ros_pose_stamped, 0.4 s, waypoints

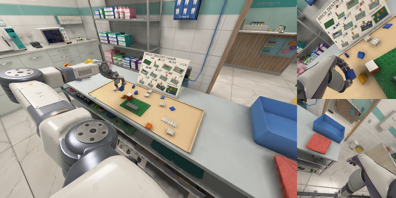R 351 -486 308, 0 0 -100, 100 0 0, 96, tips 15 -12 123, 21 106 124, 4 106 125, -13 107 122, -28 104 102. L 346 722 90, 1 0 -100, -93 -36 0, 25, tips 15 -27 124, 24 -67 125, 6 -67 125, -10 -41 57, -22 -41 51. Base. Head 52 39. Camera 103 67 518, 48 61 -63, 78 -62 0
right_pose: {position: {x: 0.3509, y: -0.4858, z: 0.3076}, orientation: {x: -0.707, y: -0.707, z: 0.000, w: 0.000}}
right_gripper: {position: 0.0960}
right_thumb: {thumb_x: 0.0149, thumb_y: -0.0120, thumb_z: 0.1231}
right_index: {index_x: 0.0211, index_y: 0.1056, index_z: 0.1242}
right_middle: {middle_x: 0.0039, middle_y: 0.1063, middle_z: 0.1253}
right_ring: {ring_x: -0.0126, ring_y: 0.1067, ring_z: 0.1216}
right_little: {little_x: -0.0281, little_y: 0.1044, little_z: 0.1022}
left_pose: {position: {x: 0.3463, y: 0.7222, z: 0.0905}, orientation: {x: -0.824, y: 0.566, z: -0.003, w: 0.001}}
left_gripper: {position: 0.0253}
left_thumb: {thumb_x: 0.0147, thumb_y: -0.0270, thumb_z: 0.1240}
left_index: {index_x: 0.0240, index_y: -0.0673, index_z: 0.1252}
left_middle: {middle_x: 0.0062, middle_y: -0.0675, middle_z: 0.1252}
left_ring: {ring_x: -0.0095, ring_y: -0.0411, ring_z: 0.0570}
left_little: {little_x: -0.0216, little_y: -0.0410, little_z: 0.0512}
base: {forward: 0.0000, left: 0.0000, turn_left: 0.000}
head: {pan: 0.901, tilt: 0.682}

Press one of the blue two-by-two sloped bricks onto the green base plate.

left_pose: {position: {x: 0.3487, y: 0.6242, z: 0.1026}, orientation: {x: -0.812, y: 0.584, z: -0.007, w: -0.004}}
left_gripper: {position: 0.0107}
left_thumb: {thumb_x: 0.0175, thumb_y: -0.0580, thumb_z: 0.1120}
left_index: {index_x: 0.0219, index_y: -0.0499, index_z: 0.1197}
left_middle: {middle_x: 0.0051, middle_y: -0.0505, middle_z: 0.1182}
left_ring: {ring_x: -0.0104, ring_y: -0.0430, ring_z: 0.0556}
left_little: {little_x: -0.0214, little_y: -0.0414, little_z: 0.0507}
base: {forward: 0.0000, left: -0.0001, turn_left: 0.000}
